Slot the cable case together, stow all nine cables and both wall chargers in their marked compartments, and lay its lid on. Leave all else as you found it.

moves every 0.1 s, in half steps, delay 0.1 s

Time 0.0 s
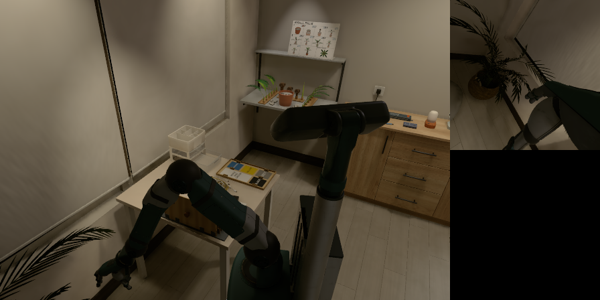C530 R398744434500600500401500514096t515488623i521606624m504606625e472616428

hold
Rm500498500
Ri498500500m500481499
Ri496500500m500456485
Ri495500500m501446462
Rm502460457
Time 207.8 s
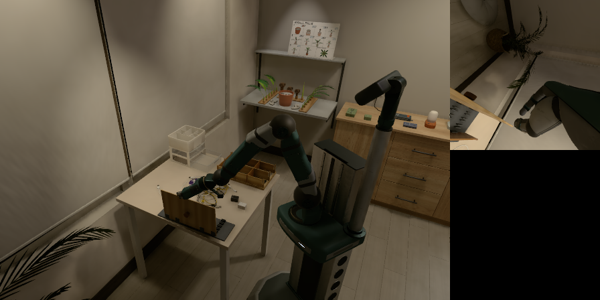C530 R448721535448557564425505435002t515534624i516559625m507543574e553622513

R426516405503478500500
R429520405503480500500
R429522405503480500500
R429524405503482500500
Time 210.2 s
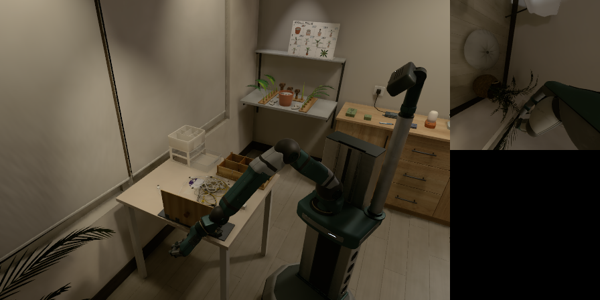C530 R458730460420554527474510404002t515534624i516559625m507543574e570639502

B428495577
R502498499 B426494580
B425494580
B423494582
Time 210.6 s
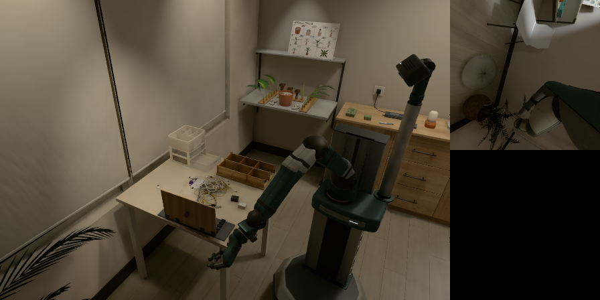C530 R493730447417554511493510401002t515534624i516559625m507543574e591639509

B424494580
B425494581
B426494579
B429495575
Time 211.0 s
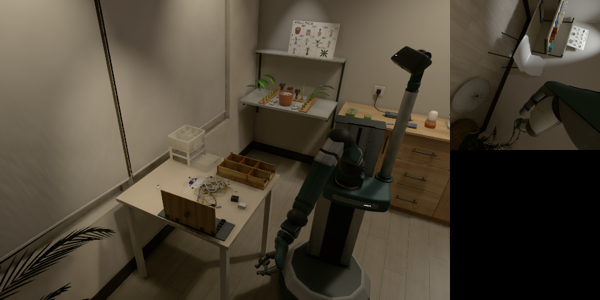C530 R538730441416554491517510402002t515534624i516559625m507543574e619639525

B431495573
B436495569
B440496565
B445496557
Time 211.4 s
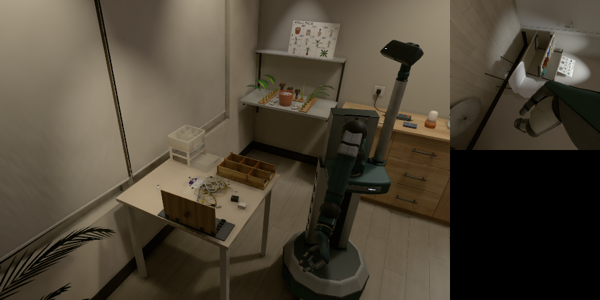C530 R584730446421554471540510409002t515534624i516559625m507543574e645639549

R498502500 B451497552
B457497545
B464498537
R499502497 B470498530
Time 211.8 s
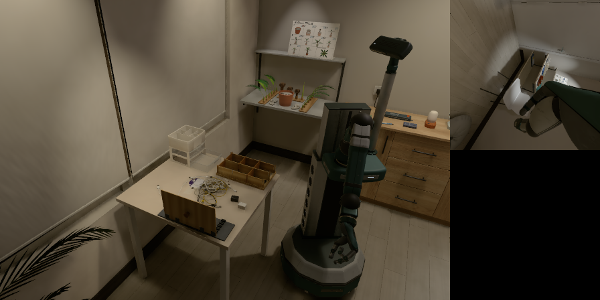C530 R609730454425554461551510415002t515534624i516559625m507543574e653639561

B478499522
R498502499 B486499514
R496502498
B499499499
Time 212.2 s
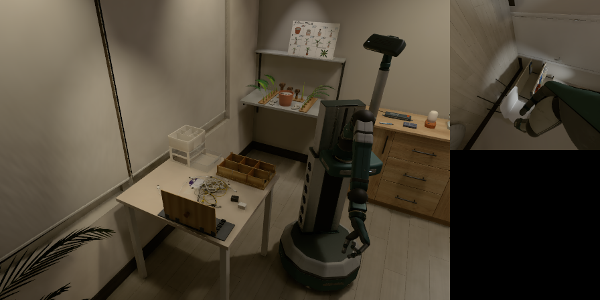C530 R621730460428554456557510419002t515534624i516559625m507543574e658639570

B502499491
B503499481
B504499471
R498500499 B505499461
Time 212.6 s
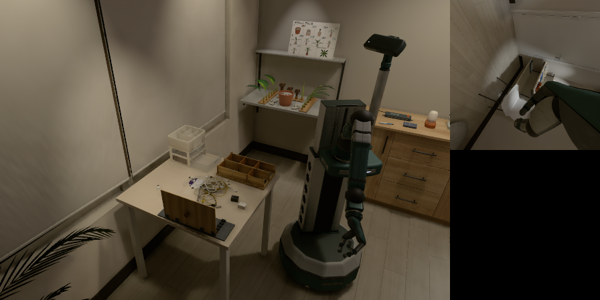C530 R613730461426554459554510416002t515534624i516559625m507543574e654639570

R497500501 B507499452
B508499444
R498502499500500500500 B509499438
B509498431
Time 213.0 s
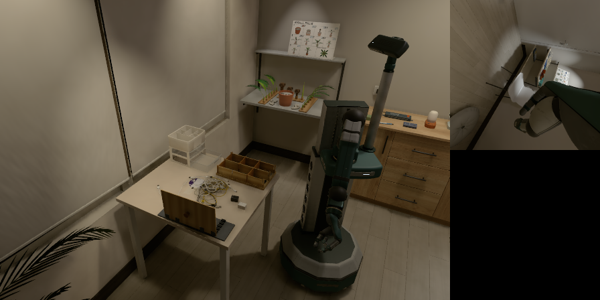C530 R587730469421554471541510409002t515534624i516559625m507543574e642639570

B510498425
R500500502 B510498421
B510498419
B510498416
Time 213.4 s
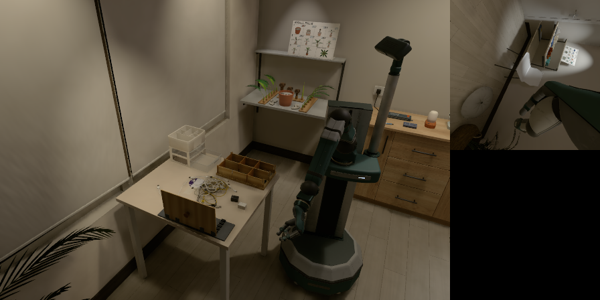C530 R555730485417554486523510403002t515534624i516559625m507543574e631639573

B511498415
R498500500 B511498416
B510498420
B509498422
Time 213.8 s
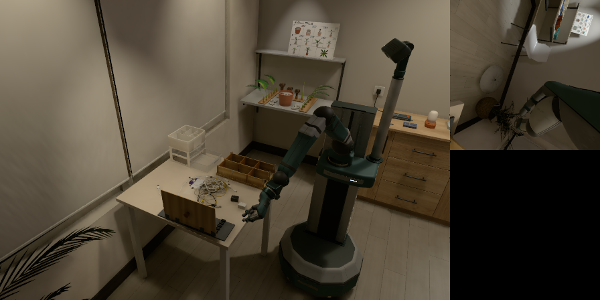C530 R519730514416554507498510400002t515534624i516559625m507543574e615639581

B509498425
R500500500 B509498429
B508498436
B507498443
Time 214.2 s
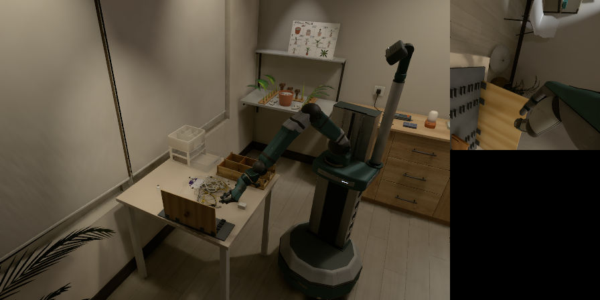C530 R495730545419554525477510403002t515534624i516559625m507543574e602639590

R502498499 B505498451
B504498459
B503498469
B503498478
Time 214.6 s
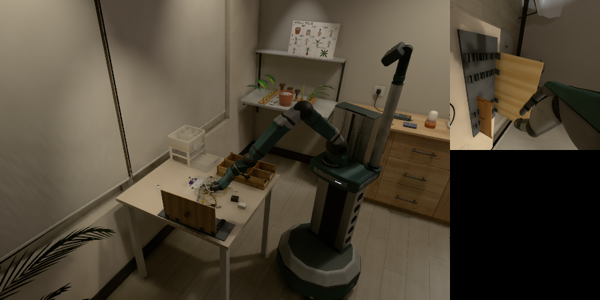C530 R483730570424554537462510408002t515534624i516559625m507543574e595639599

R502500499 B501498489
R500500497
hold
R500500500
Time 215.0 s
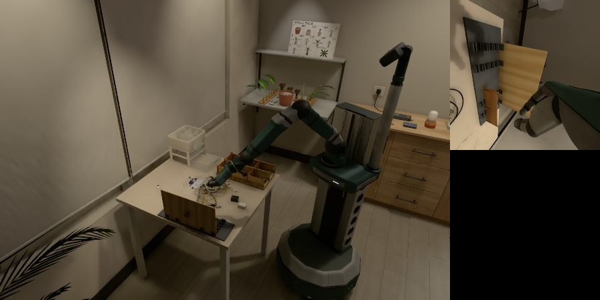C530 R481730574425554538460510409002t515534624i516559625m507543574e594639600

hold
hold
hold
hold
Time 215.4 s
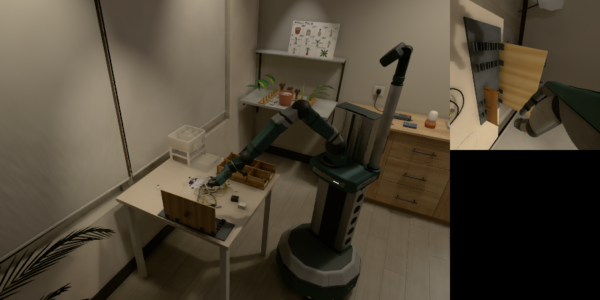C530 R481730575425554538460510409002t515534624i516559625m507543574e594639600

hold
R471518501 B500500500
R442538502501502502500
R425550502502502503500
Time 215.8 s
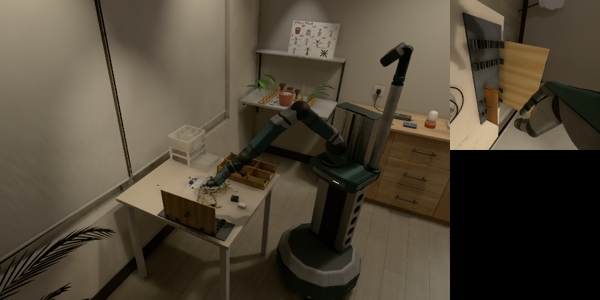C530 R477732575425554539460510409002t515534624i516559625m507543574e593640600

R425548502
R427546501501502504500
R428546503501502504500
R427546501
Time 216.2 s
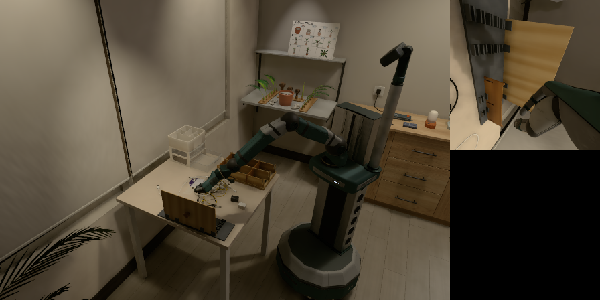C530 R460743576425552541458510410002t515534624i516559625m507543574e580659599

R431544500502502503500
R457528499
R484510499
hold
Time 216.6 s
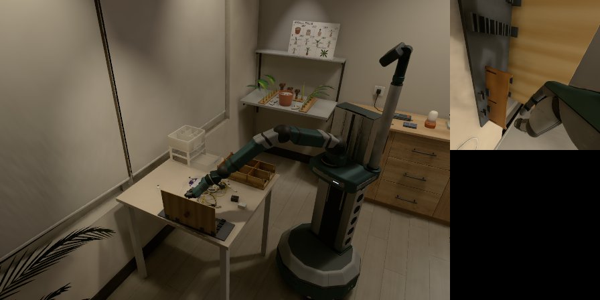C530 R451749576425551542457510410002t515534624i516559625m507543574e574671598

hold
hold
hold
R499500498
R499500498
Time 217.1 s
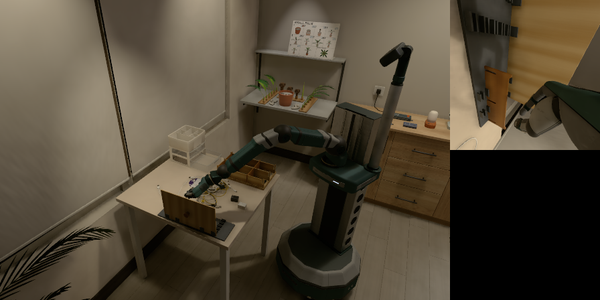C530 R451749576424550542457510410002t515534624i516559625m507543574e574671598

R499500498500500500500
hold
hold
hold
R487524492501498504500
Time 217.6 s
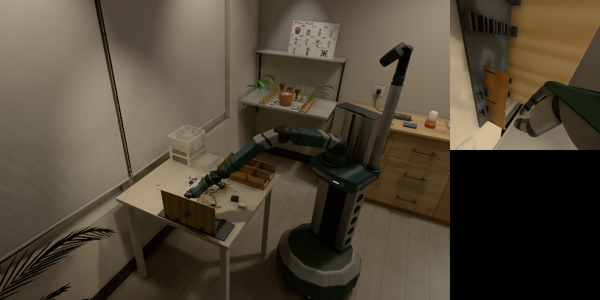C530 R450749576424550542457510410002t515534624i516559625m507543574e574671598

R472546485503496508500
R476554488505496506500
R490540493
R500528497
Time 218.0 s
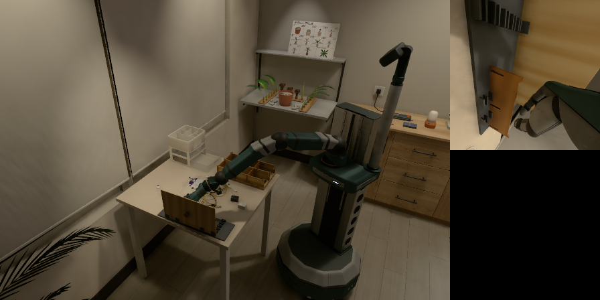C530 R446757574422547541459511410002t515534624i516559625m507543574e572681597

R502526499
R500524500
R500518500
R502512499
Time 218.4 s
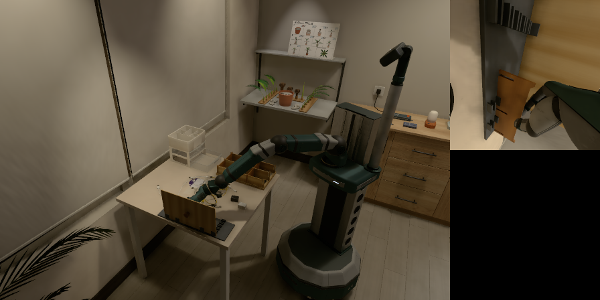C530 R446762574422546541459510410002t515534624i516559625m507543574e571685597

hold
hold
hold
R500500500t500503500i500495500
R501502502
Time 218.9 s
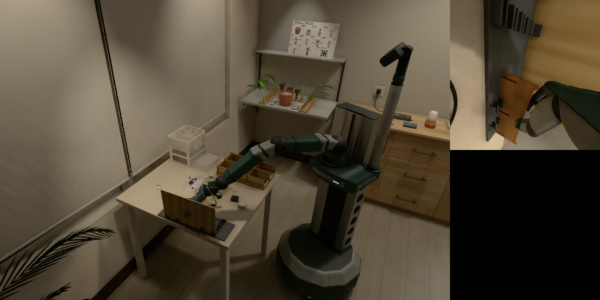C530 R446763574421546541459510409002t515534624i516559625m507543574e571687597

R501504502501500502500t500503501i501495500
R501504502t500503501i501495500
R501502502t500504500
Rt500503499i500496499
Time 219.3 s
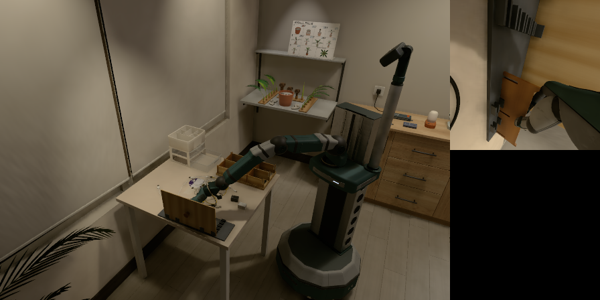C530 R447764574421546541459510409000t515537625i517554626m507543574e571687597

Rt500507497i501492497m500500498
R500498500t501511496i502488495m500500497
R500488500t501512495m500500497
R500478500t501513496i502488496m500500497
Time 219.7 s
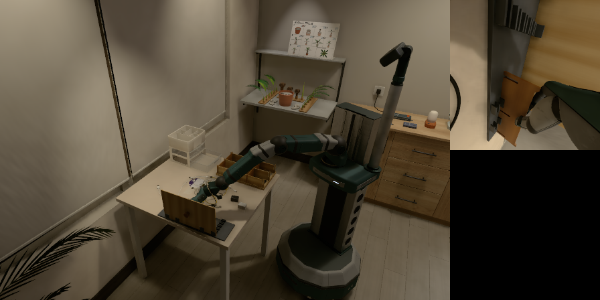C530 R447763574421546541459510409000t516539624i517553626m507543571e571686597

R500472500i502488495m500500497
R501470502m500500497
R502458506t501512496m500500497
R505446511500502500500
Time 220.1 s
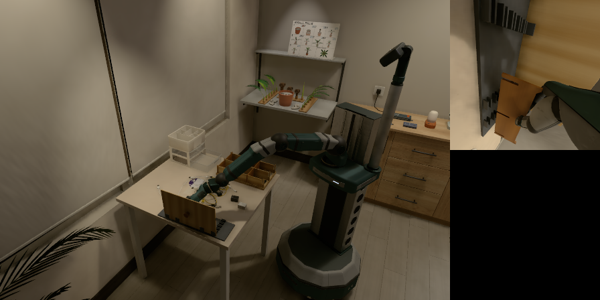C530 R447757574421546541459511410000t515539624i516553625m507543568e572681597

R508434519m500500497
R512428523500504500500
R511424526m500500497
R511428526500504500500
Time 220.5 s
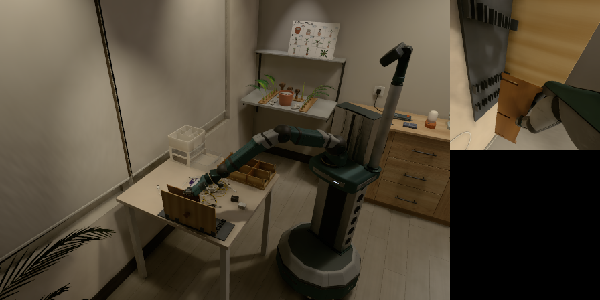C530 R449744578422545542457510410000t515539624i516553625m507544565e574671599

R508454519
Rm500501499
hold
R498500501
